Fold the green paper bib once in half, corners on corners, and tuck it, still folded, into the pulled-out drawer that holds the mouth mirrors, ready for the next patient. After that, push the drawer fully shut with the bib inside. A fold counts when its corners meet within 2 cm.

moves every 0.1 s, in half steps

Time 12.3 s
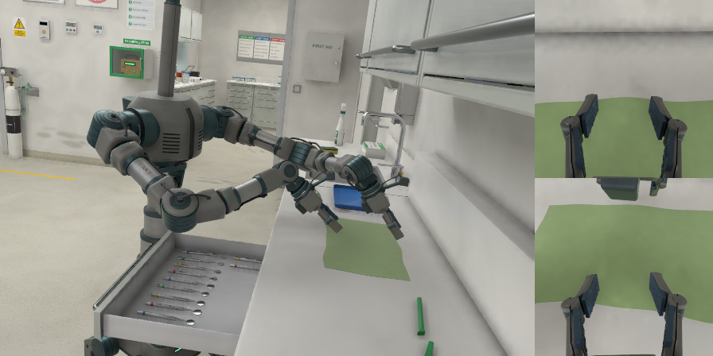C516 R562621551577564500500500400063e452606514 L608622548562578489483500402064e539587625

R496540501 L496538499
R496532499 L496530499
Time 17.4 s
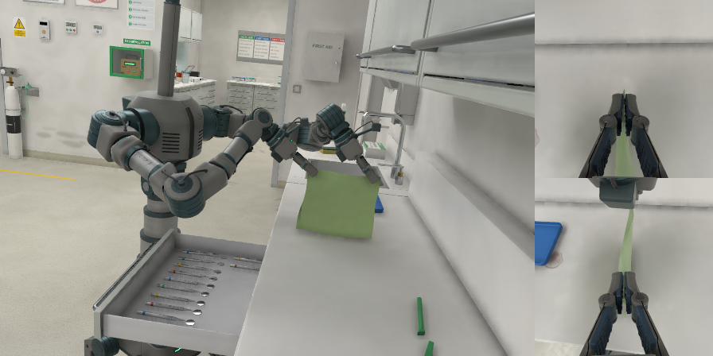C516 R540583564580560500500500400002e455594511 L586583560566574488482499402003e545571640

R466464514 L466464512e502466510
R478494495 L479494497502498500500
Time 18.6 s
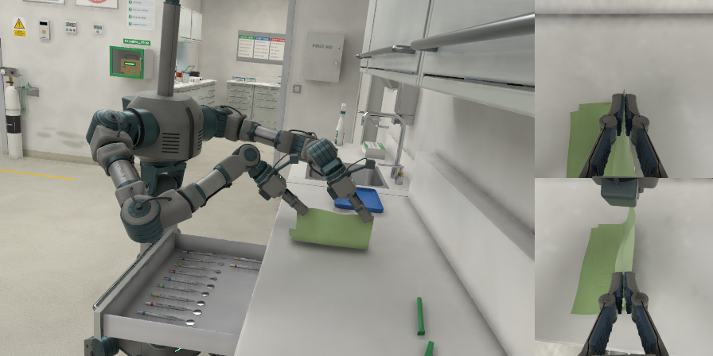C516 R535609538579562500500500400002e433607497 L580609534564576489483500401003e539578620

R493546448500500502500 L492544449500500502500
R492542450 L492540452499500502500
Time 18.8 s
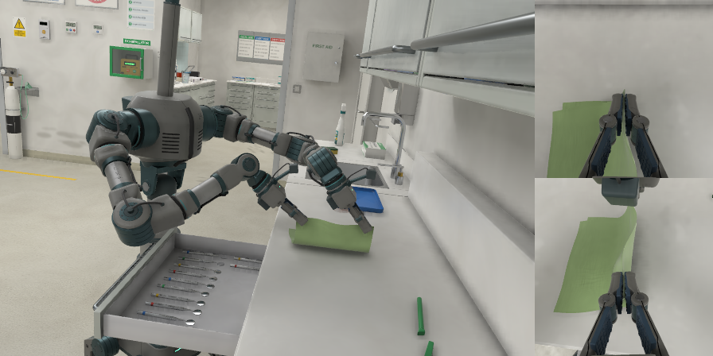C516 R534614532578563500500500400002e429608495 L580614529563577490483501401003e537579614

R493542454500500502500 L493538454
R496538458500500502500 L493538456
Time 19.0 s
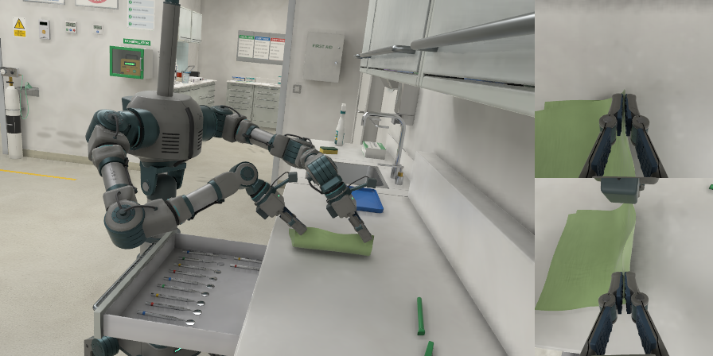C516 R534619528578563500500500400002e425610493 L580618524563577490483500401003e534581609

R496536458 L494536458500502500500
R494534458 L496534460
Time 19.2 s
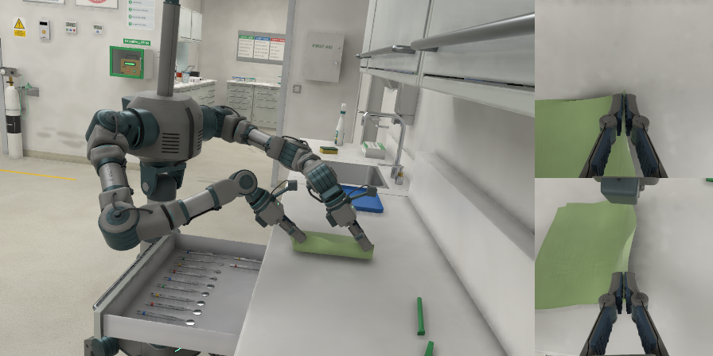C516 R534623523577563500500500400002e422611492 L579623519562577490483500401003e530582604

R495534462499500502500 L495530462
R496530466 L496528466498500500500
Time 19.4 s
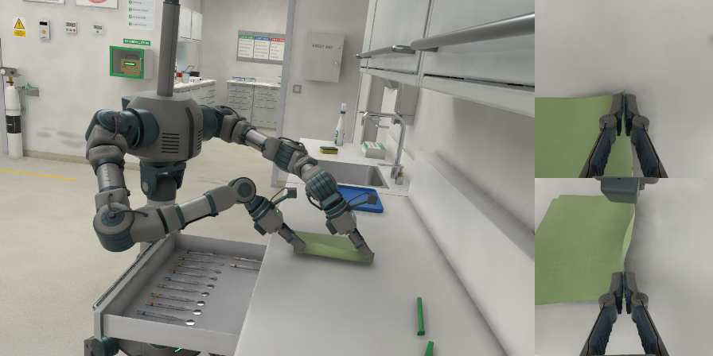C516 R533627518577564500500500400002e419611492 L579627515562577490483500401003e527583599

R497518480 L497516480
hold
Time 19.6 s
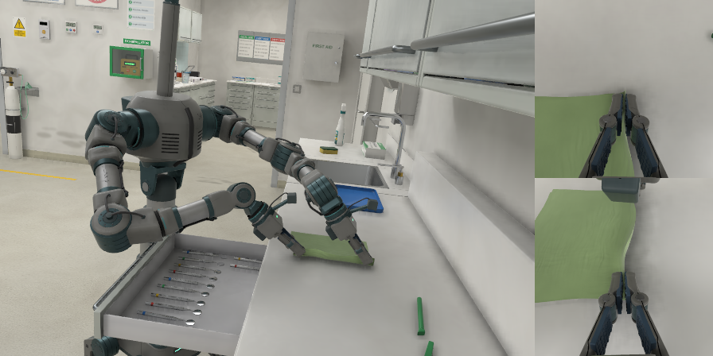C516 R533628516577564500500500400002e418612491 L579629512562578489483500401003e524583596

hold
hold
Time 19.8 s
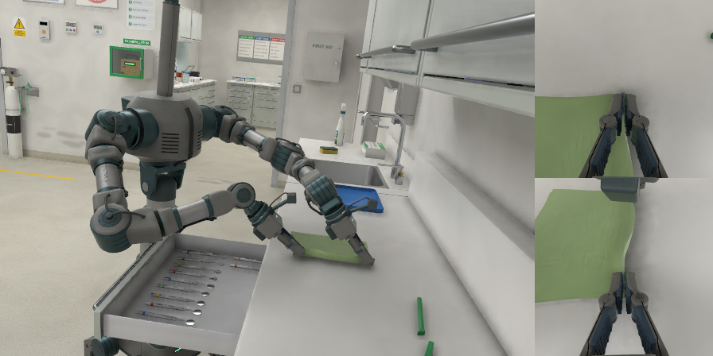C516 R533628517577564500500500400002e417612491 L579628513562577489483500401003e524583596

hold
hold
R501496504 L499496506
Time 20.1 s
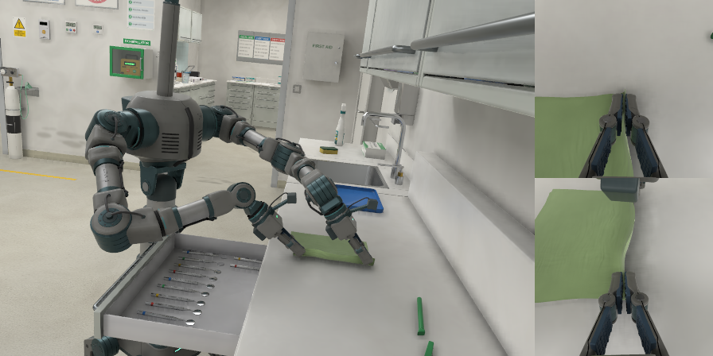C516 R533628517577564500500500400002e417612491 L579628513562578489483500401003e524583596

R501496506
L501496506
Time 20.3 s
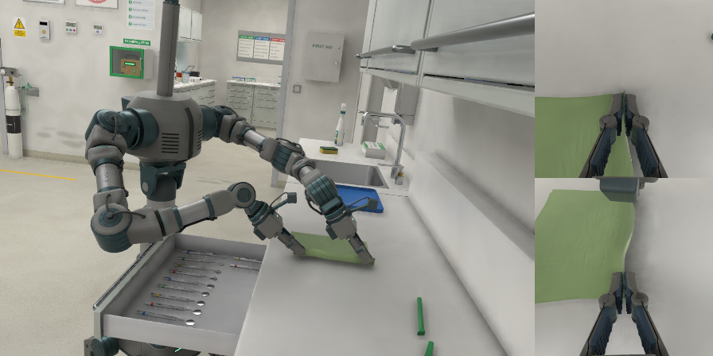C516 R533628517577564500500500400002e418612491 L579628513562577489483500401003e524583596

hold
hold
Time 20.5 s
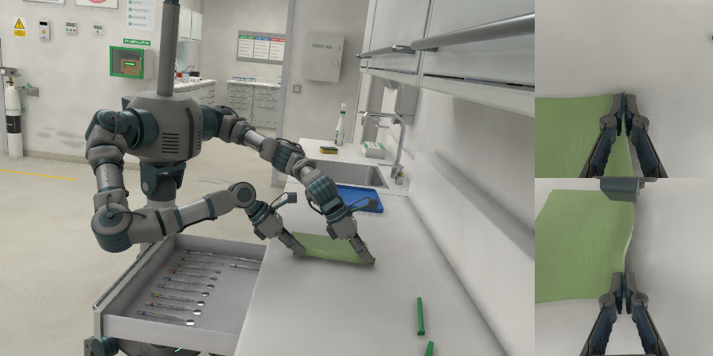C516 R533628517577564500500500400002e418612491 L579628513562578489483500401003e524583596

hold
R499466513500502498500 L497464511500502500500
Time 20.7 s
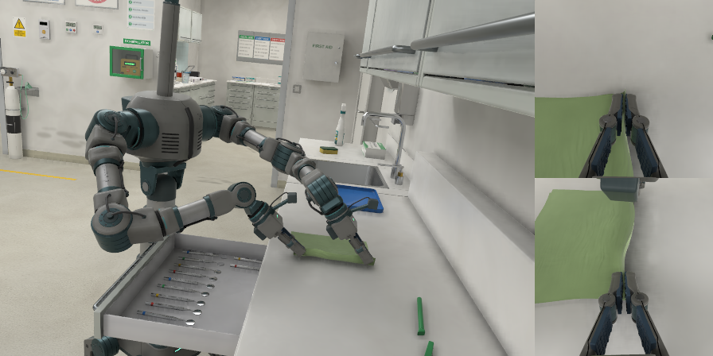C516 R533628517577564500500500400002e418612491 L579628513562578489483500401003e524583596

R499432521 L497432519
R497418530500502498500 L496418528500502498500
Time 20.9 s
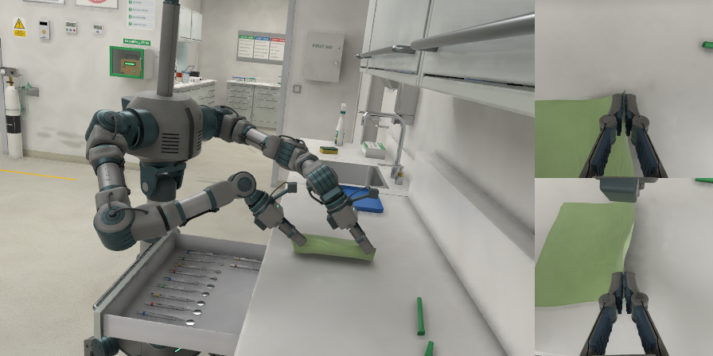C516 R533619519577563499499500400002e420610491 L579619515562577488482500402003e527581599

R496422534 L495422530500502498500
R497424538500504498500 L495426532500502498500
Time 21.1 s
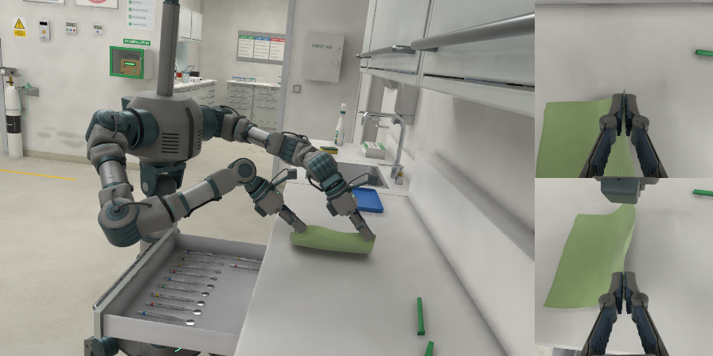C516 R532611523578563499498500400002e423607491 L578611518563577487481499402003e530578602

R495426540500506498500e538470503 L494426536500504498500
R495428548500506498500 L494428543500506498500
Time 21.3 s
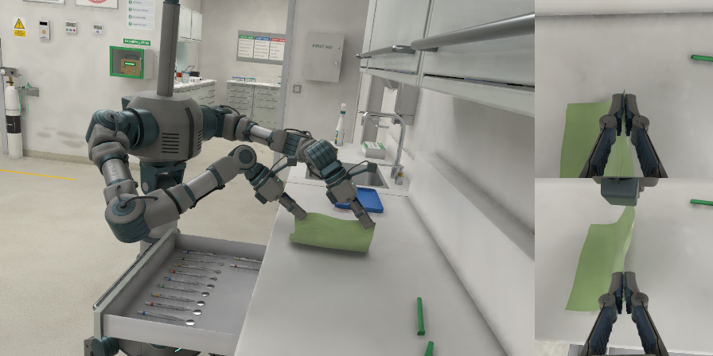C516 R532604527578562496496500400002e426604491 L578604522563576486479499402003e533575606

R493428555500506498500 L491428547501506498500
R491430564500508498500 L488430552501506498500
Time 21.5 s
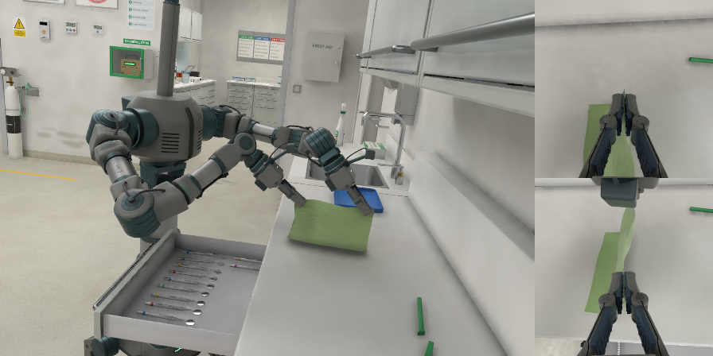C516 R531596533579562495493500400002e431601492 L576596526564575484476500403003e536572611

R488432569500508498500 L487432555500508498500
R488434575499510496500 L486434559500510498500
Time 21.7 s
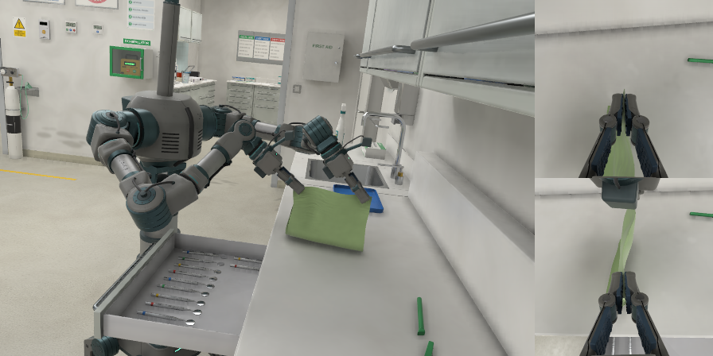C516 R530590540579561492490499400002e438598495 L575590532564574482473499404003e539570617

R487436579501510496500e564460536 L482436562500510498500
R486438584501512496500e562434528 L481440566500510498500
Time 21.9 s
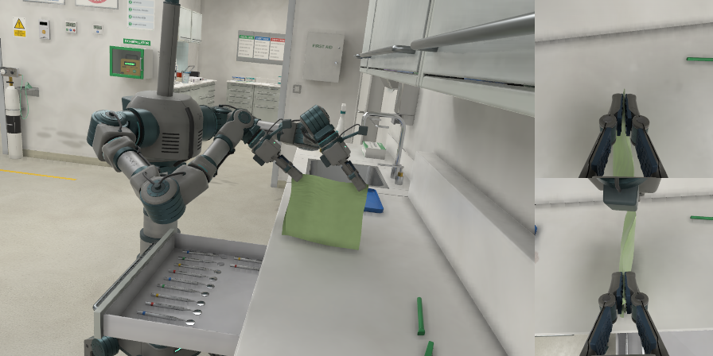C516 R528583549580559489486500401002e444594499 L573583539564574479469499405003e542568624

R484446578500510498500e552412518 L482446562500510498500
R489466548500506498500e530438511 L489466540501506498500
